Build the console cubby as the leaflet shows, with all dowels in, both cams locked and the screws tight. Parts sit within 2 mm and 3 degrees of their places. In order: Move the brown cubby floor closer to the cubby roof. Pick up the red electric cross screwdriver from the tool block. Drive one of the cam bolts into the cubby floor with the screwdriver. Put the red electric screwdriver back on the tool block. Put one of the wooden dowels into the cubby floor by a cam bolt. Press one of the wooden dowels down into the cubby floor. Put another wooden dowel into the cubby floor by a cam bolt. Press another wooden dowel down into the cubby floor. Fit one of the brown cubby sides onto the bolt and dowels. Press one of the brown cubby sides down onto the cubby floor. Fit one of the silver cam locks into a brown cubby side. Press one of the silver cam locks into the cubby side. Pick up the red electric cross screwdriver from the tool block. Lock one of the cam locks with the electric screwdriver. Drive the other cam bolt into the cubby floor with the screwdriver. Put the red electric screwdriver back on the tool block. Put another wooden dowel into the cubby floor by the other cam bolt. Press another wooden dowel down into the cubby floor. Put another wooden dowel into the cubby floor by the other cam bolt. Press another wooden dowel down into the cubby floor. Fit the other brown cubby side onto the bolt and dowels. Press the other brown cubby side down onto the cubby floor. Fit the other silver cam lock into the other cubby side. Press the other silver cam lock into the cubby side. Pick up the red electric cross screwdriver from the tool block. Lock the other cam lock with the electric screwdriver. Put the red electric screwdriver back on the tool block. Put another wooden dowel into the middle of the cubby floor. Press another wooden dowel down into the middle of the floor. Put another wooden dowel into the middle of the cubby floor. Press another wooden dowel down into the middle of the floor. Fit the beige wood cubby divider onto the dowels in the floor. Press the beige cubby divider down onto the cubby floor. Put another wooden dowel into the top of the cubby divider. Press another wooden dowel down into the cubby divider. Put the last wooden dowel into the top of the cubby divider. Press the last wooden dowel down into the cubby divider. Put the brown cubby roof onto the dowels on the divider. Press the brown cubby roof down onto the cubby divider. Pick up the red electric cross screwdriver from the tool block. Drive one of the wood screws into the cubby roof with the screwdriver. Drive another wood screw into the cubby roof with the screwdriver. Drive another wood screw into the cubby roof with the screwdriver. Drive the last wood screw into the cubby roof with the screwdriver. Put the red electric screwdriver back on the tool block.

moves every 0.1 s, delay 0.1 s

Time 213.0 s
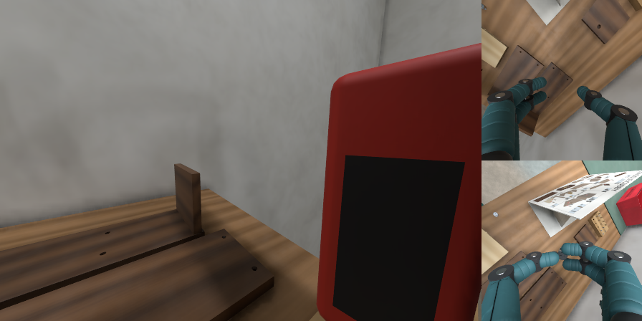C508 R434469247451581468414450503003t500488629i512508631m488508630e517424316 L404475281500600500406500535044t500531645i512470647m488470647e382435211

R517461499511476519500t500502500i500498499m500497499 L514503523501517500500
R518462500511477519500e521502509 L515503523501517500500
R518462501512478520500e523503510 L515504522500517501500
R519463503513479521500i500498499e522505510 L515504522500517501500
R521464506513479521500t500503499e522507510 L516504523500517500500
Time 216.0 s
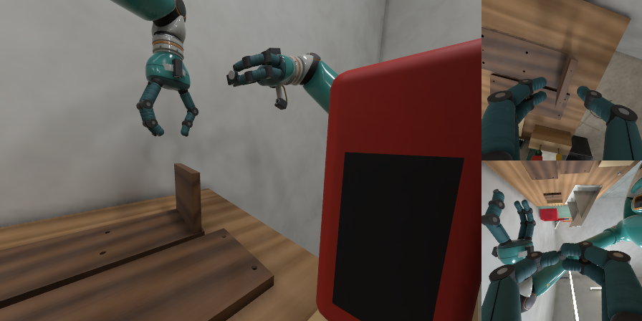C508 R495472332420525446556502417002t500488630i512507630m488507630e578510323 L462497341498600500570501572044t500531645i512470647m488470647e445451269

R488556525e490518493 L511514491499512500500
R488556524e488515494 L508512492500510500500
R488553522e487513496 L504514495
R489545518 L501513499
R491534513 L500511500
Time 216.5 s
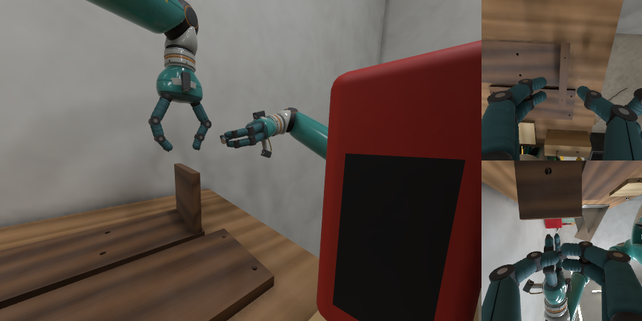C508 R489503346420525446556502417002t500488630i512507630m488507630e572520320 L468504337498600501583502556044t500531645i512470647m488470647e439454269

R494521508 L500506500
R497510504
hold
hold
hold
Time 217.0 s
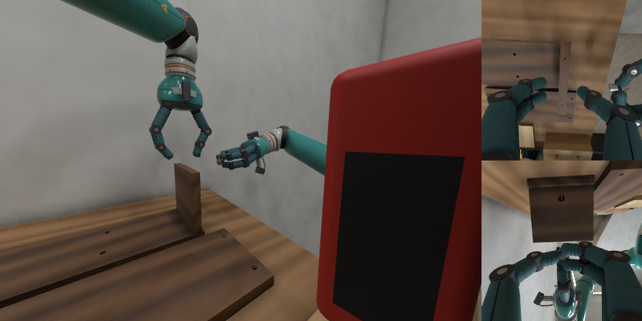C508 R486513350420526446556502417002t500488630i512507630m488507630e568522319 L468508337498600500583502556044t500531645i512470647m488470647e438455269

R502500497500501498500
R504500492501502496500
R507501486502504492500
R510502479502505489500
R512502474503506487500
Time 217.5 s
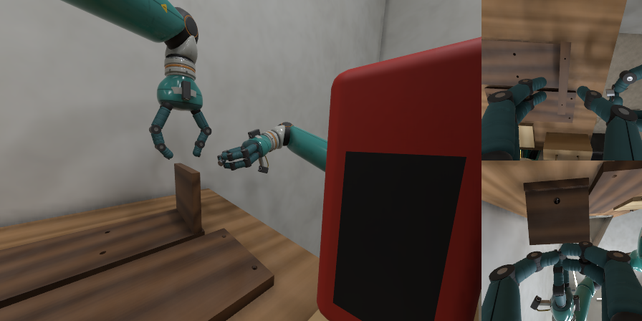C508 R488514347420532450553500415002t500488630i512507630m488507630e573522317 L468508337498600500583501556044t500531645i512470647m488470647e438455269

R512503472503507485500
R512503471503508485500
R512503471503507485500
R510504473503507485500e524484497
R507505476503507485500
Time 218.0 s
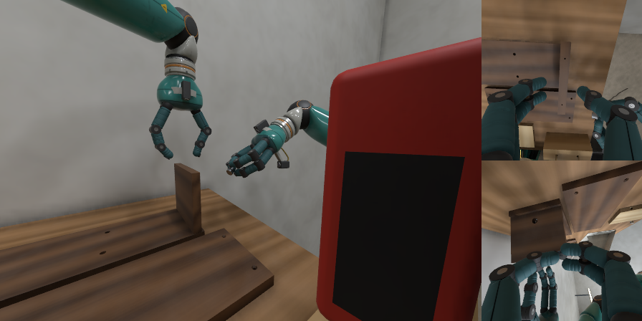C508 R495516332426556463540492409002t500488630i512507630m488507630e589519312 L468508337498600500583501556044t500531645i512470647m488470647e438455269

R504507479503507484500
R501508481503507484500
R499508482503507485500
R498509482503507485500
R497509483503507484500
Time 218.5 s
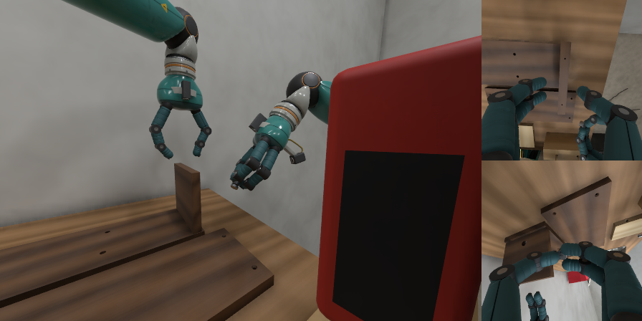C508 R497521320442578476523488403002t500488630i512507630m488507630e594510315 L468507337498600500583502556044t500531645i512470647m488470647e438455269

R496509484503507484500
R496510484504507485500
R497511484504507485500
R496512485503507484500
R494513486503507484500
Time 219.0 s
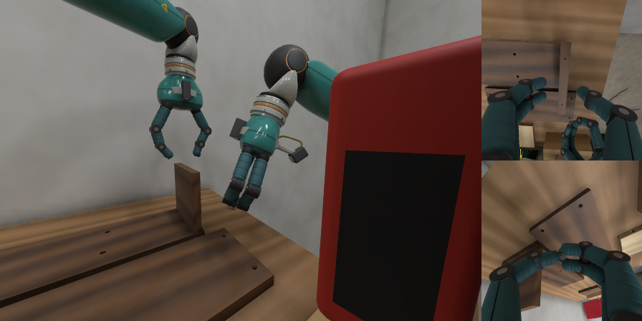C508 R495527312465593489506491401002t500488630i512507630m488507630e584503324 L468507337498600500583502556044t500531645i512470647m488470647e438455269

R493515489503507485500e463498513
R492517492503507486500e465493512
R492517494503506487500e467491511
R493515494503505488500e469492508
R495511496502504491500e477494505
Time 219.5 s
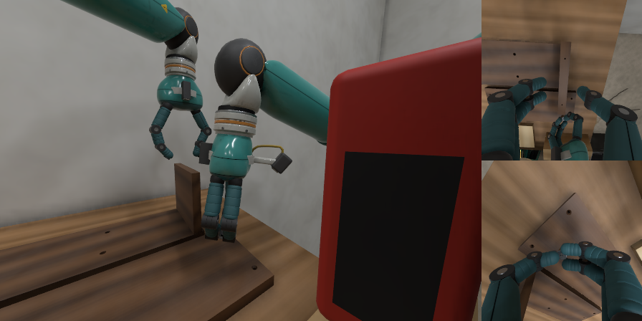C508 R492536307491600497491497400002t500488630i512507630m488507630e565500331 L468508337498600500583502556044t500531645i512470647m488470647e438455269

R497507498501503495500e486495503
R498504499e494497501
hold
R500500500500500500500
hold
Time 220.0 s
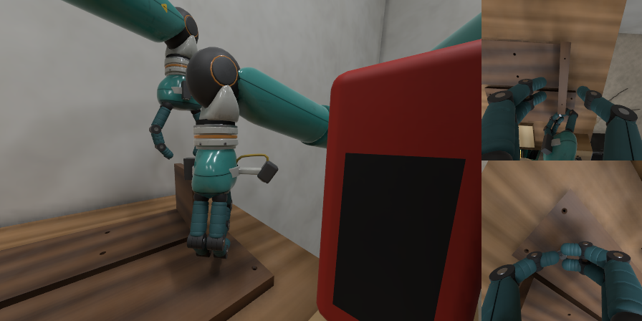C508 R491539305500600500486500401002t500488630i512507630m488507630e558498333 L468508337498600500583501556044t500531645i512470647m488470647e438455269

hold
R500502500
R500505500e501496501
R500507500e502493502
R500507500e502494502
